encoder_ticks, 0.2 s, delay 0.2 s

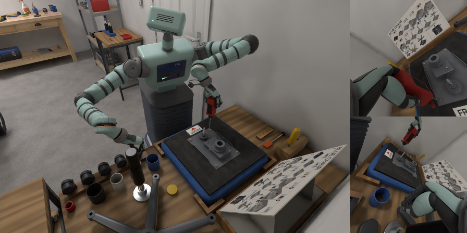R joints 47 76 -23 92 133 -87 -26, 536 -335 191, 0 0 -100, 34 94 0, 0, tips 10 36 103, 18 41 105, 3 42 105. L joints 121 52 -90 130 116 -120 174, 451 100 254, 0 1 -100, -86 -51 0, 36, tips 12 -14 105, 17 -62 105, 3 -63 106. Torso joints 143. Base. Camera 1110 -380 839, -72 29 -64, 40 92 -3
2588,2910,1787,3094,3565,1054,1754,0,10,36,103,18,41,105,3,42,105,3421,2645,1019,3530,3373,681,4023,36,12,-14,105,17,-62,105,3,-63,106,143,0,0,2048

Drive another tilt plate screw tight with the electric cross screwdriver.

2589,2912,1788,3096,3566,1054,1757,0,9,37,102,18,39,105,3,42,104,3476,2643,967,3527,3369,740,4016,21,14,-47,94,17,-41,99,4,-51,102,141,0,0,2048
